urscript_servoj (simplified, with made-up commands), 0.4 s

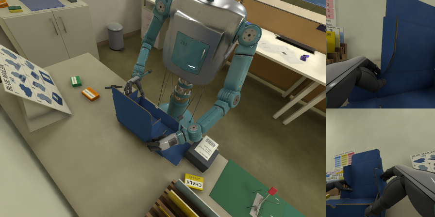R joints -6 26 -25 101 13 12 54, 442 -113 90, 49 78 -38, 81 -25 54, 90, tips 15 -6 125, 21 99 125, 4 100 125. L joints 30 17 -24 63 92 -26 -22, 607 113 53, 22 -77 -60, -95 -5 -29, 0, tips 17 -45 121, 21 -57 125, 3 -53 123. Torso joints 334. Base. Camera 902 276 728, -58 -27 -77, -56 81 15
right: servoj([-0.1051, 0.4556, -0.4287, 1.7622, 0.2282, 0.2173, 0.9385])
right: rq_move(15)
right: set_thumb([0.015, -0.006, 0.125])
right: set_index([0.021, 0.099, 0.125])
right: set_middle([0.004, 0.100, 0.125])
left: servoj([0.5258, 0.2936, -0.4238, 1.1075, 1.6007, -0.4456, -0.3807])
left: rq_move(255)
left: set_thumb([0.017, -0.045, 0.121])
left: set_index([0.021, -0.057, 0.125])
left: set_middle([0.003, -0.053, 0.123])
set_torso([0.334])
set_base([0.000, 0.000, 0.0000])

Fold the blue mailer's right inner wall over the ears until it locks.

right: servoj([-0.0013, 0.5262, -0.5303, 1.6786, 0.2033, 0.3251, 0.9705])
right: rq_move(51)
right: set_thumb([0.015, 0.002, 0.126])
right: set_index([0.021, 0.093, 0.126])
right: set_middle([0.004, 0.096, 0.125])
left: servoj([0.5051, 0.2824, -0.4013, 1.1010, 1.6310, -0.4544, -0.4507])
left: set_thumb([0.012, -0.045, 0.121])
left: set_index([0.020, -0.048, 0.121])
left: set_middle([0.004, -0.053, 0.122])
